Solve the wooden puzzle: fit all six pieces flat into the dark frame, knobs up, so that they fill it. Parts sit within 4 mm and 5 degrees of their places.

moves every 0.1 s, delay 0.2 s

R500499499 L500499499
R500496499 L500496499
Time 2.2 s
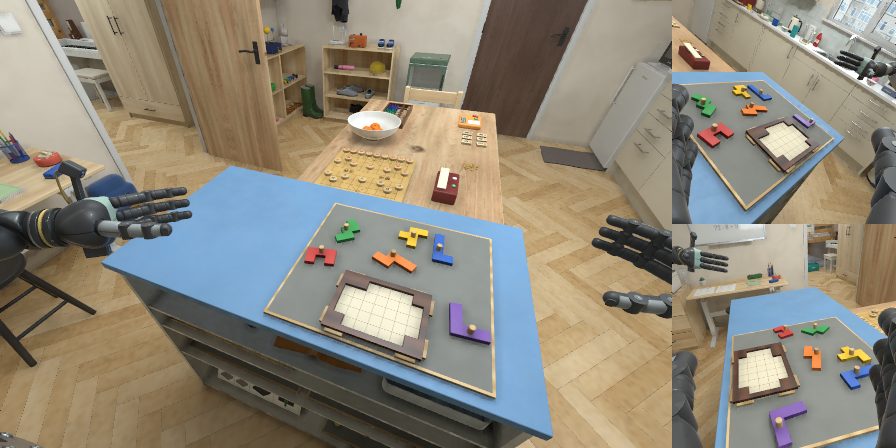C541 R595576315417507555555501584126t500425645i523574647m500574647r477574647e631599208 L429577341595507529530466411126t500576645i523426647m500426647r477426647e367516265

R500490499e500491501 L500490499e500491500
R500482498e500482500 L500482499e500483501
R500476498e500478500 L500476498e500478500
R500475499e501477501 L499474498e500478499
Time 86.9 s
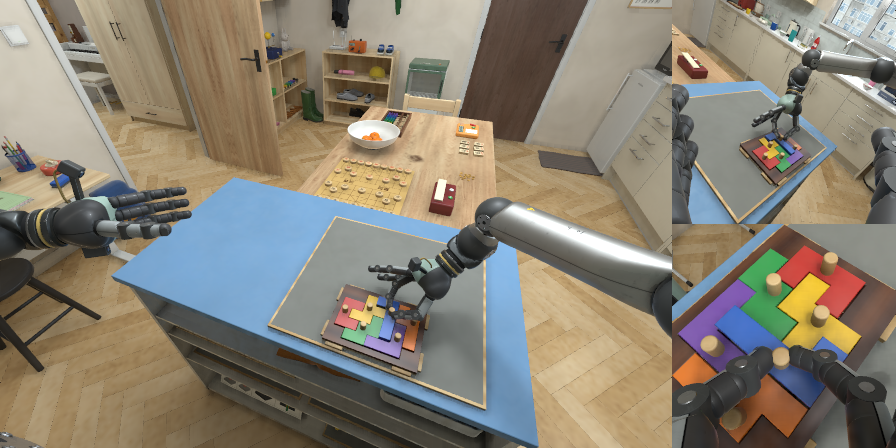C541 R531645343430568477464495593007t500484644i523603628m500509645r477597634e599569289 L429576341595507529530465411126t500576645i523426647m500426647r477426647e367516264

R500502499
hold
R501500498
hold
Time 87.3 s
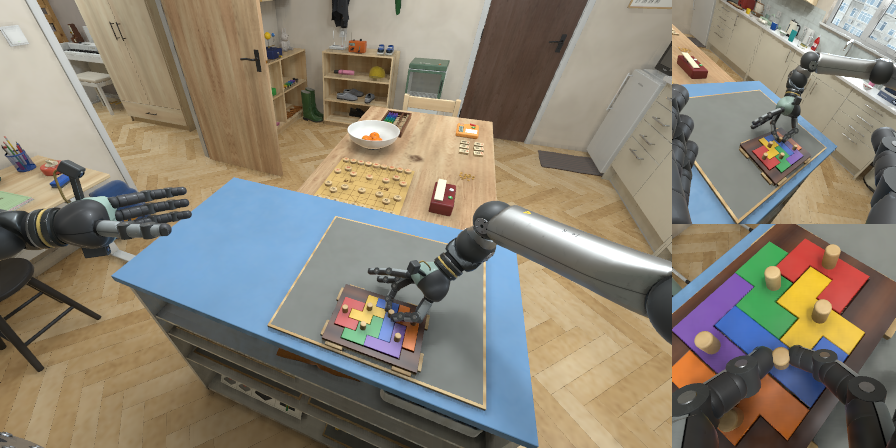C541 R531647343430568477464494593007t500484644i523603628m500509645r477597634e599569290 L429576341595507529530465411126t500576645i523426647m500426647r477426647e367516264

hold
Rt500510496m500485493
Rt500499500m500499500r500501500
R501499499m500501500
Rt500499500
Rr500499501
R500499498t500499500m500500499r500498502
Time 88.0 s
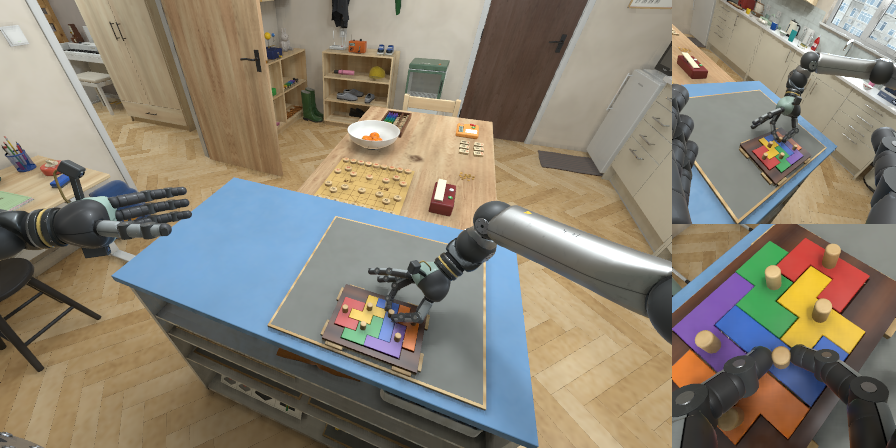C541 R531647343430568477464495593012t500483644i523603628m500512646r477597634e599569290 L429576341595507529530465411126t500576645i523426647m500426647r477426647e367516264

Rt500498500m500501500r500498502
Rr500501500
Rm500501500r500501499
hold
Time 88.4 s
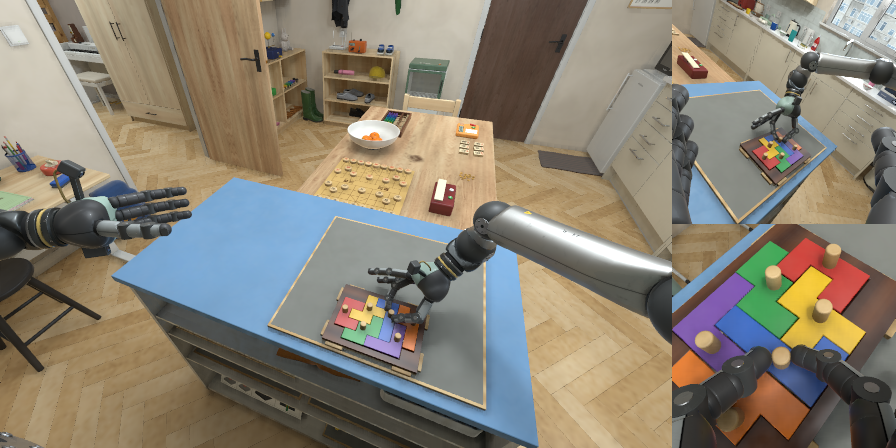C541 R531647343430568477464495593014t500481644i523603628m500513646r477596635e599569289 L429576341595507529530465411126t500576645i523426647m500426647r477426647e367516264

R501497499m500503500r500503498
R501490499t500495500m500508500r500505496
R501481499t500491501i500499501m500512501
R502473498500502500500t500488501m500513501r500505496
R506468497499505501500t500487501m500513501
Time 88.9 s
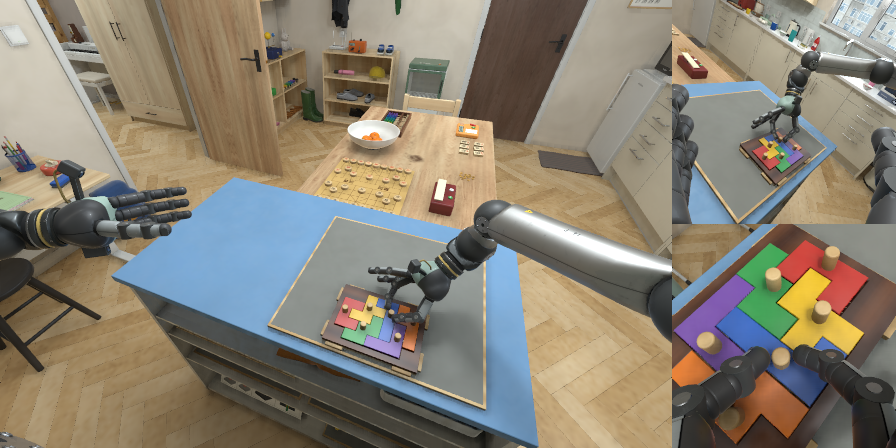C541 R531645343430568477464495593021t500479644i523603628m500517646r477598633e600568289 L429576341595507529530465411126t500576645i523426647m500426647r477426647e367516264

R515469493499509502500t500487500m500512500r500503497
R525471490499514503500t500492500
R530476488499516504500e542504461
R532480488499517504500r500503497e539504457
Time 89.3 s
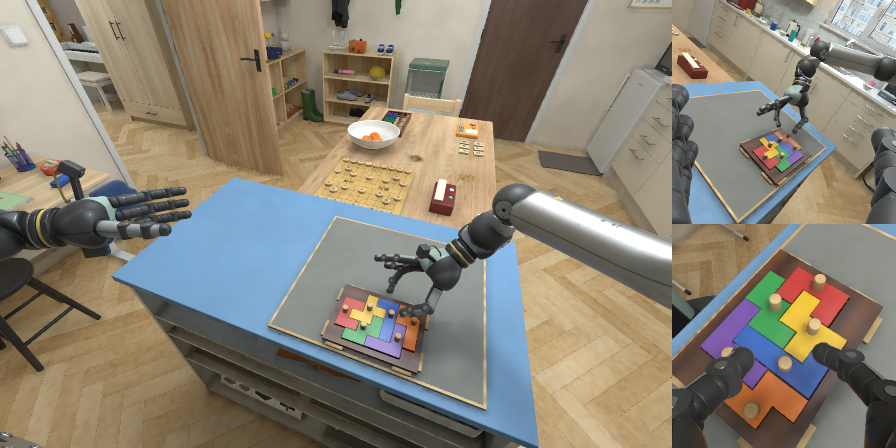C541 R535632342427567484474495596049t500465645i523603629m500532647r477600631e613566280 L429576340595507529530465411126t500576645i523426647m500426647r477426647e367516264

R530483489500518504500m500501500r500504496
R530485488500518504500
R531486488500518504500
R532486488500518504500
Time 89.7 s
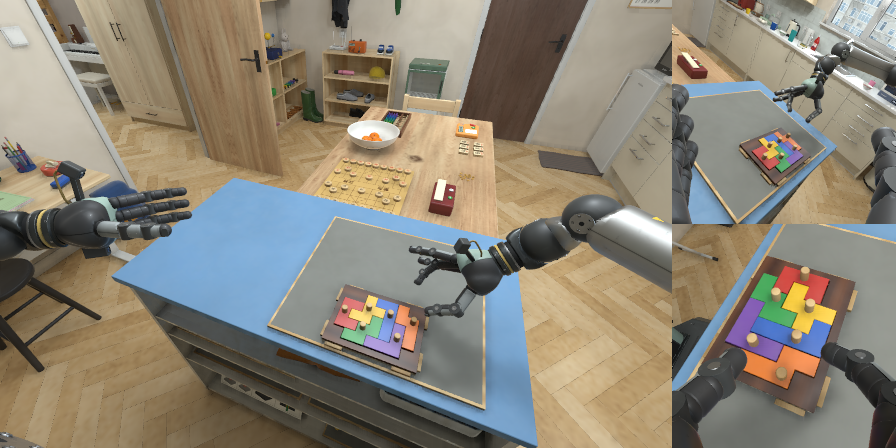C541 R548623337422562504501495600055t500463645i523602629m500535647r477600632e629569260 L429577341595507529530465411126t500576645i523426647m500426647r477426647e367516264

R533486488500516504500
R532486488500514503500
R526488490501510503500
R520491493501507502500
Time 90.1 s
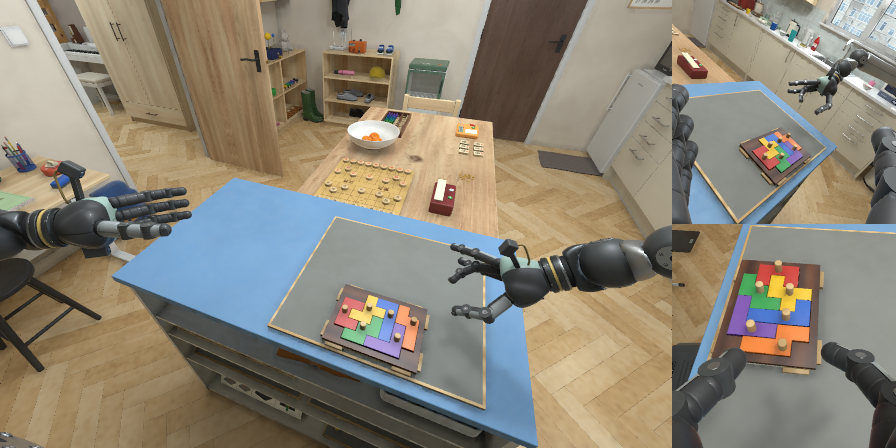C541 R562617333422558524526496596055t500463645i523602629m500535647r477600632e638569240 L429576341595507529530466411126t500576645i523426647m500426647r477426647e367516264

R511495496
hold
hold
R500500499
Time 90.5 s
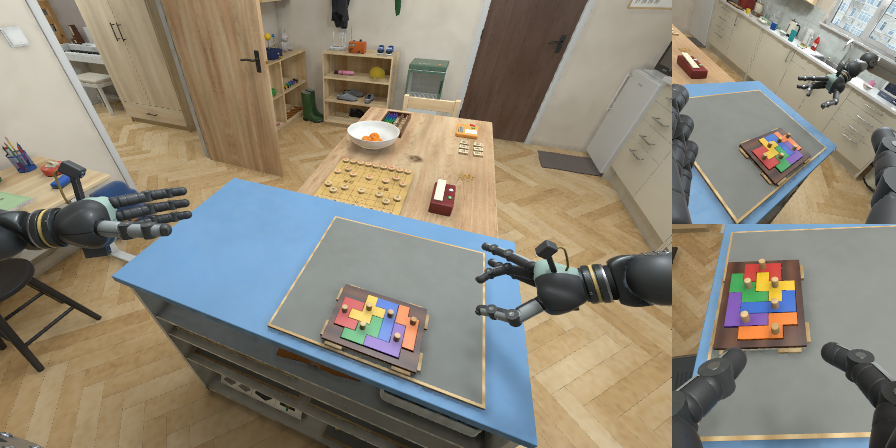C541 R569614331424557531535496594055t500463645i523602629m500535647r477600632e640568234 L429576341595507529530466411126t500576645i523426647m500426647r477426647e367516265

hold
hold
hold
hold
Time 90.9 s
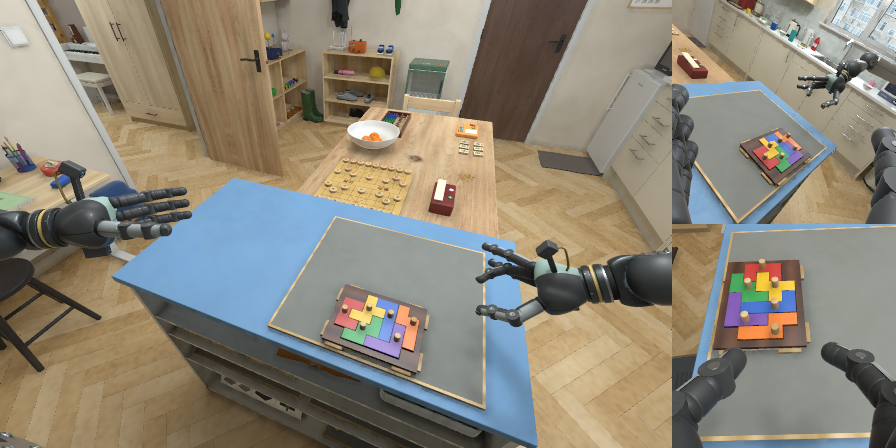C541 R569615331424557531534496594055t500463645i523602629m500535647r477600632e640568234 L429577341595507529530465411126t500576645i523426647m500426647r477426647e367516264

hold
hold
hold
hold
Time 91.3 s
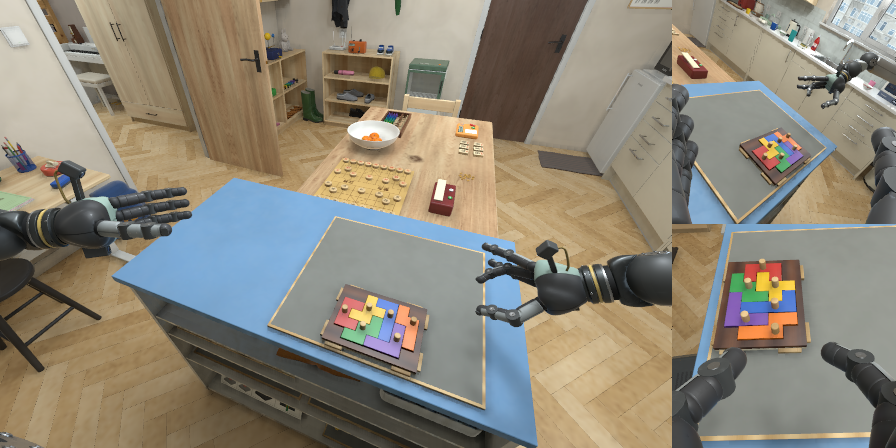C541 R569615331423557531534496594055t500463645i523602629m500535647r477600632e640568234 L429577341595507529530465411126t500576645i523426647m500426647r477426647e367516264

hold
hold
hold
hold
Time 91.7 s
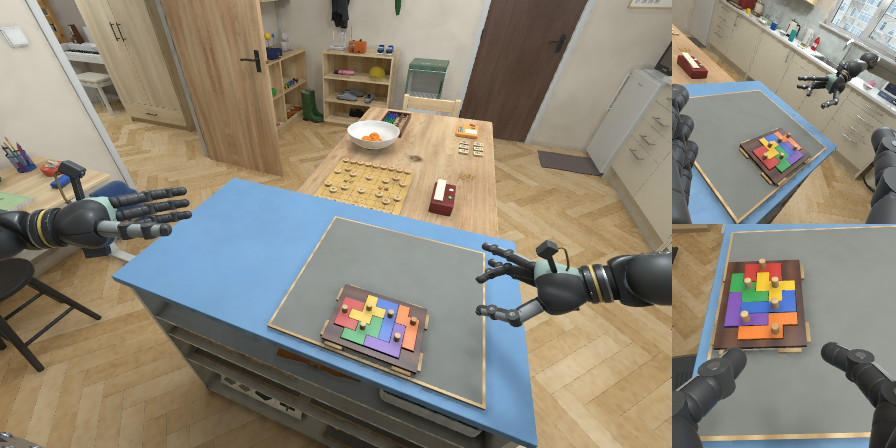C541 R569615331423557531534496594055t500463645i523602629m500535647r477600632e640568234 L429577341595507529530465411126t500576645i523426647m500426647r477426647e367516264

done
